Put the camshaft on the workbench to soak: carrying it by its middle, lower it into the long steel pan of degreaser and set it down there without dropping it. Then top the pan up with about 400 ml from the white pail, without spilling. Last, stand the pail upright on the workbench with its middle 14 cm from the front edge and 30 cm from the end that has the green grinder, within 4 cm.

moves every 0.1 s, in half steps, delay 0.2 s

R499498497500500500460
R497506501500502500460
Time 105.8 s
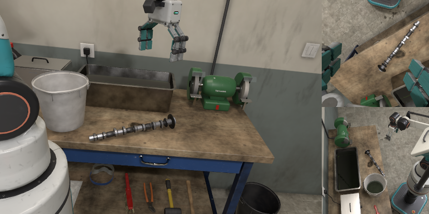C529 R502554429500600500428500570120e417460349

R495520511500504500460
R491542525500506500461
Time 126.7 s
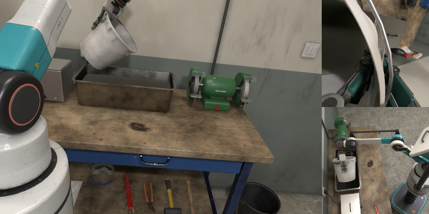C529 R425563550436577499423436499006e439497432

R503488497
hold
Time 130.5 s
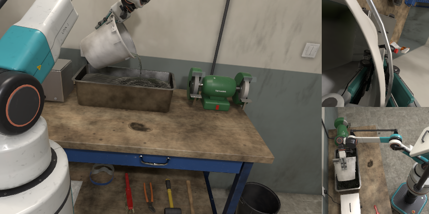C529 R429562551425566499434425500006e444501434

R493490497500500489500
R498492495
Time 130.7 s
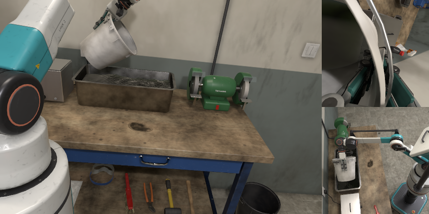C529 R427562551431573499427431499006e442499433

hold
R502490495
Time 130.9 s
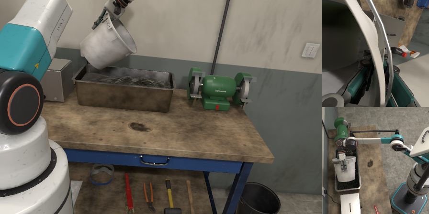C529 R425562551434575499425434499006e440498432

hold
R502490496
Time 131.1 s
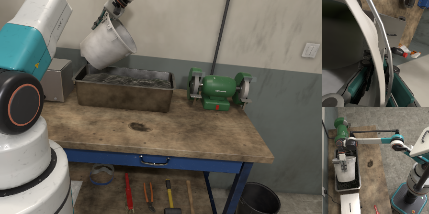C529 R425563551434575499425434499006e440498432

hold
hold
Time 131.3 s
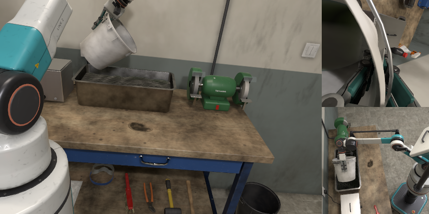C529 R425563551434575499425434499006e440498432

R501490494
hold
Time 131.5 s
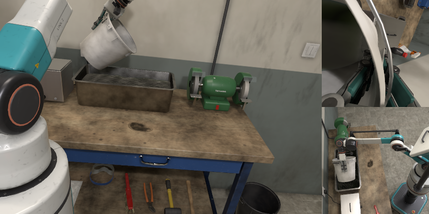C529 R425563551434575499425434499006e440498432

hold
hold
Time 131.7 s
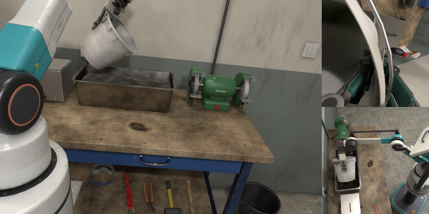C529 R425563550434575499425434499006e440498432

R504490495
R509488491500500496500
